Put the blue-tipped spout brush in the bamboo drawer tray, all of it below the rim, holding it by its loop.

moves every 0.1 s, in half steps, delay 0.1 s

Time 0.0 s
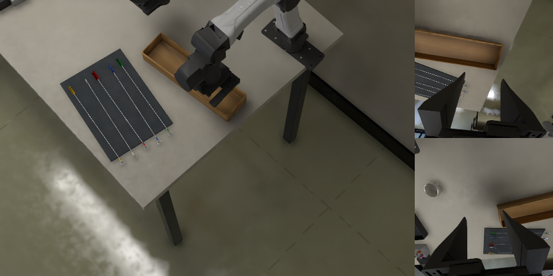C568 R448918535501600502573501432075 L493917463501600503571501429075

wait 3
L498502497498510501500
L494502495497520502496
L487506489497530502500
L479510488497538502496
L470512482498542501500
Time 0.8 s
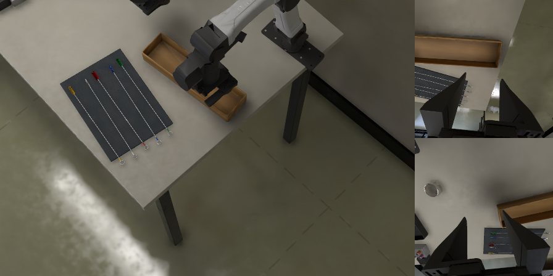C568 R448918535501600502573501431075 L492917462501600502560501420067

L462514475498542501495
L456518470498542501500
L452520468497542500494
L448524466496544501500
L445524465497544502494
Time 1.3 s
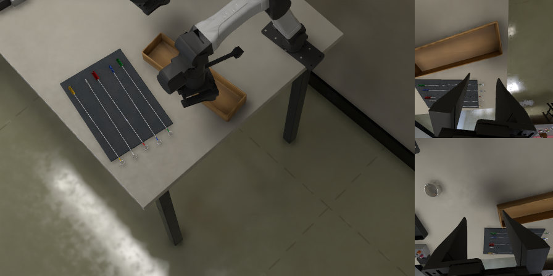C568 R448918535501600502573501431075 L483921457501600501530501405056

L445526461497542502500
L443526459497542502494
L440530462495542504500
L437532461495544504495
L441532463495542504500
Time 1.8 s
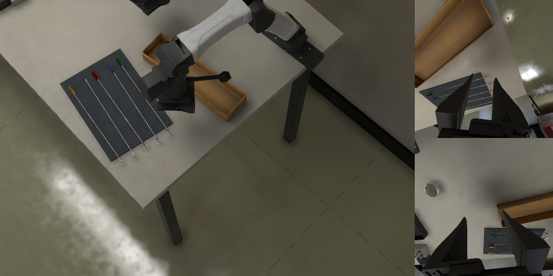C568 R448918535501600502573501431075 L471926449499600500496500400039

L443534462494542505496
L443534462494542505500
L444536464492544503500
L445536465492542503500
L449534468494542505497
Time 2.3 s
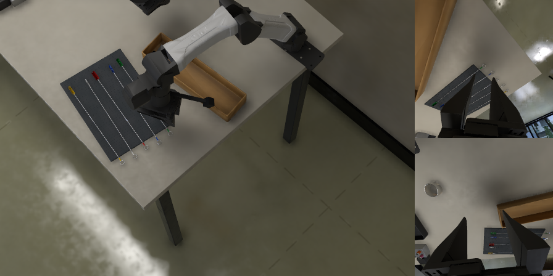C568 R448918535501600502573501432075 L459933441496600497462496408035

L449534468494544505500
L456530473494542502500
L459532478496542501500
L464532481497542500500
L472530486497544500500
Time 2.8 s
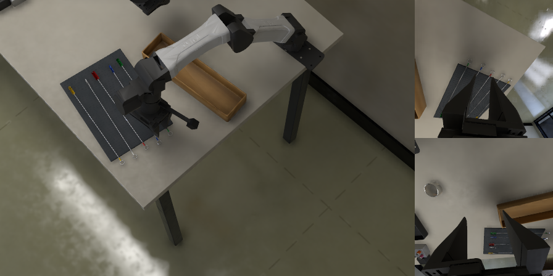C568 R448918535501600502573501432075 L451940435495600498430495428032

L476528488499542498500
L485532496502536496500
L495534504504528492500
L497524507504518495500
hold
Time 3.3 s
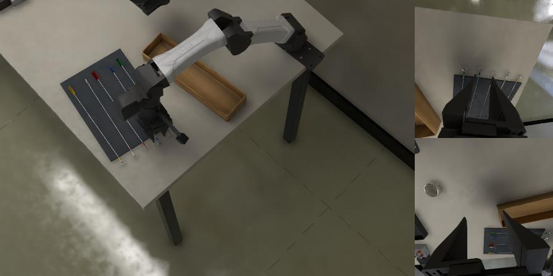C568 R448918535501600502573501431075 L447943432495600497415494448032

L501524509
hold
hold
L494528505502506496500
L489542505
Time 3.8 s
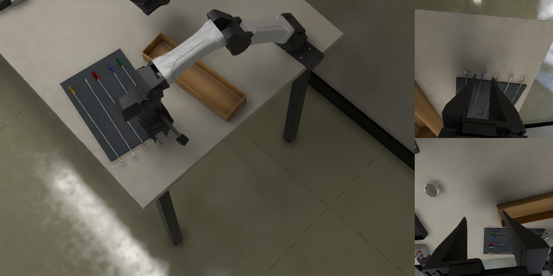C568 R448918535501600502573501431075 L448944433496600498414496449032

L488552504503506493500
L490552503503506493500
L491542501501506494500
L492526499
L498526501
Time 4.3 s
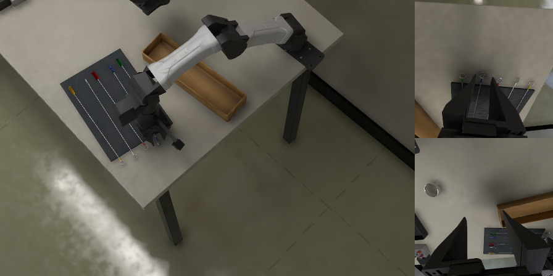C568 R448918535501600502573501431075 L446951433499600499413498451032

hold
hold
hold
L506514498500502497500
L509508496499500498500
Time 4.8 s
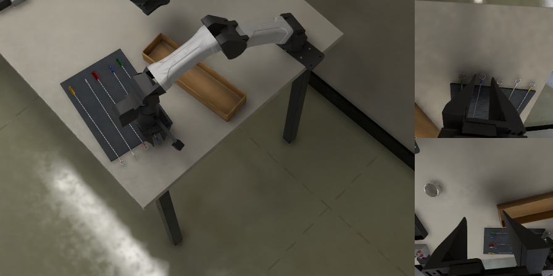C568 R448918535501600502573501432075 L446952433498600499413498451032

L510506500
hold
L510504500500502497500
hold
hold
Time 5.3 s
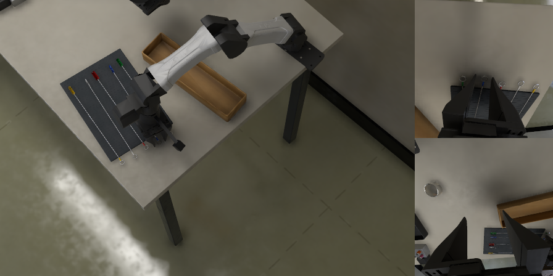C568 R448918535501600502573501432075 L446953433498600499413497451032

hold
L501492494
L501492494498500501495
hold
L501492494498500501495
hold
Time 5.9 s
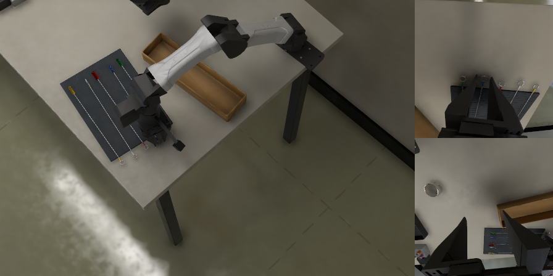C568 R448918535501600502573501431075 L447954433499600499413499451023

L501492494498500501495
hold
L501492494498500501495
hold
L501492494498500501496
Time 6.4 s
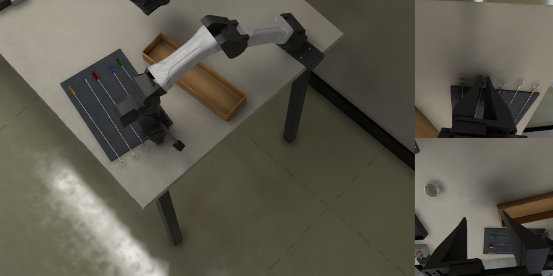C568 R448918535501600502573501431075 L447954433499600499413499451013

hold
L501490494498500501496
L501478494496500505500
L502460496491500509500
L504436495489500513500
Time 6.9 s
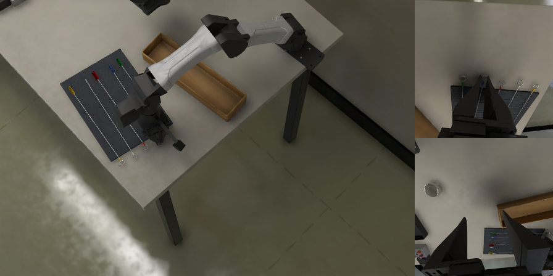C568 R448918535501600502573501431075 L447952433496600497413496451013

L505414494491500514500
L502390496489500515500
L503364498486500518500
L499346496483500525500
L505346496483500525500
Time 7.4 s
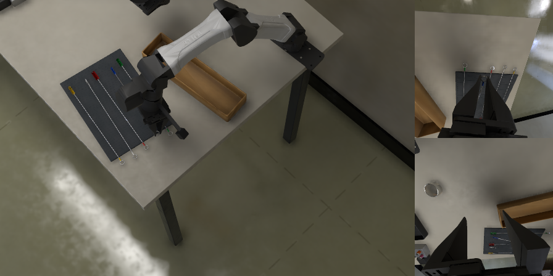C568 R448918535501600502573501432075 L447933433486599491414484452013

L515360507485498523500
L527374513485496521500
L545392522492492516500
L562416531497488510500
L583438546504484502500
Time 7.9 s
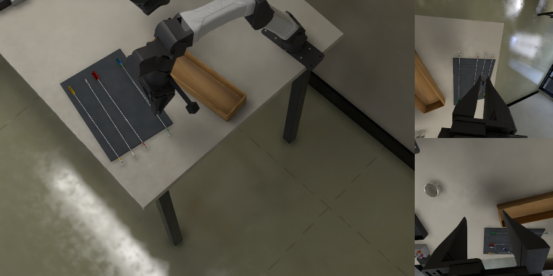C568 R448918535501600502573501431075 L451904435470593480420464452013

L599460554509482496500
L612478560511480492500
L621490561511478492500
L623494561510476493500
L627494563510476493500
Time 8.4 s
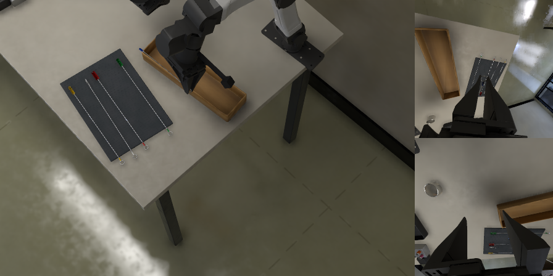C568 R448918535501600502573501431075 L473897447474595481427468439013

L614494558508480494500
L598496550506482495500
L574498538503486498500
L557500528502488499500
L537500517
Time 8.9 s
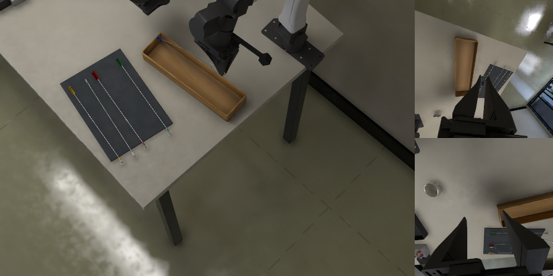C568 R448918535501600502573501432075 L494897458478596482435472429013

L524498510
hold
L511494502
hold
hold
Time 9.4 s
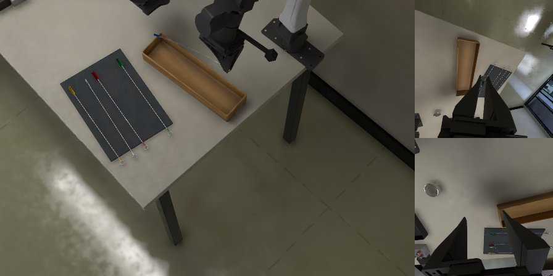C568 R448918535501600502573501431075 L497897460478596483436473428013

hold
hold
hold
hold
hold
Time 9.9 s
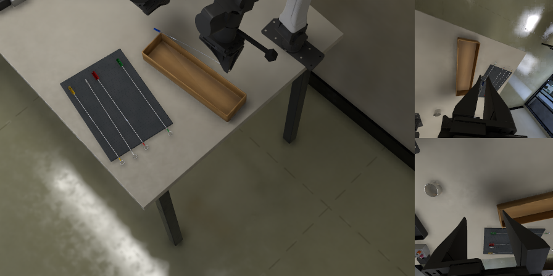C568 R448918535501600502573501431075 L497897460478596483436473428013

hold
hold
hold
L510506500
L511520502500498500500
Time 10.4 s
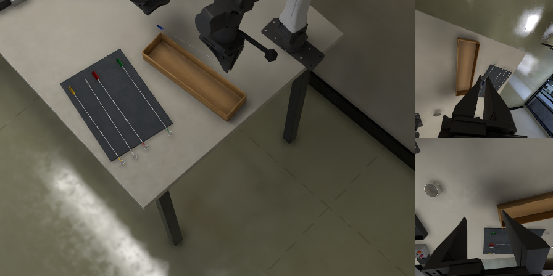C568 R448918535501600502573501431075 L497898460478596483436473428013

L511540502502498496500
L508554501504500492500
L507572500509500486500
L507584500513502481500
L504594499515502477500
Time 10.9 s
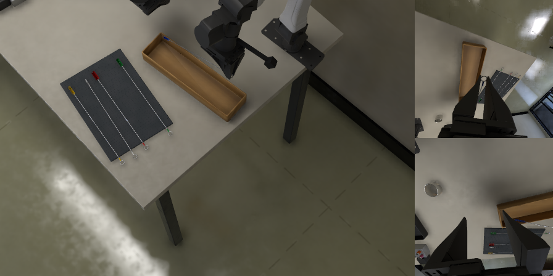C568 R448918535501600502573501431075 L499912461487599489434483426013

L503600498518502474500
L502600496517500475500
L499600496515500479500
L504602495511500485500
L504600495
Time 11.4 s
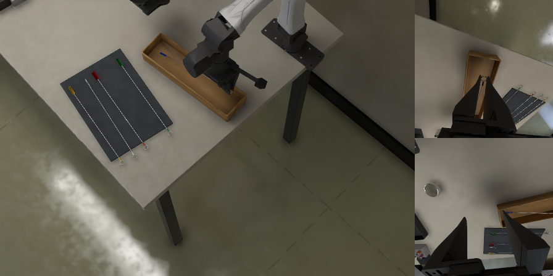C568 R448918535501600502573501431075 L499932461503600501433503426013

L506590498503500493500
L504576499
L504560499
L506546498
L504530499
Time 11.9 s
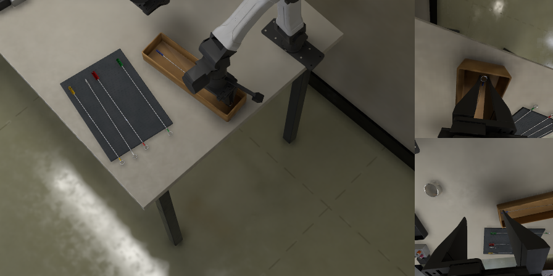C568 R448918535501600502573501432075 L499950460505600503433506426013

hold
hold
hold
hold
hold
